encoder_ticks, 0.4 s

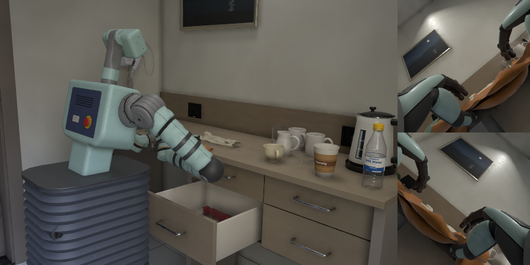R joints 41 44 -70 132 -24 -97 120, 468 -78 853, 82 17 -55, 56 0 83, 36, tips 12 15 104, 18 64 105, 3 63 105. L joints 42 41 -70 130 -23 -98 119, 468 61 853, 82 -17 -55, -56 0 -83, 35, tips 13 -16 104, 18 -64 105, 4 -64 105. Torso joints 163. Base. Camera -674 -1306 1259, 67 71 -20, 73 -69 2
2518,2547,1256,3550,1780,949,3415,36,12,15,104,18,64,105,3,63,105,2531,2510,1247,3532,1784,934,3407,35,13,-16,104,18,-64,105,4,-64,105,163,0,0,2048

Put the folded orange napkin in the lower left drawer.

2513,2546,1255,3548,1780,951,3415,25,13,21,104,18,57,105,3,57,105,2527,2511,1247,3530,1785,937,3409,25,13,-20,104,18,-57,105,4,-56,105,163,0,0,2048
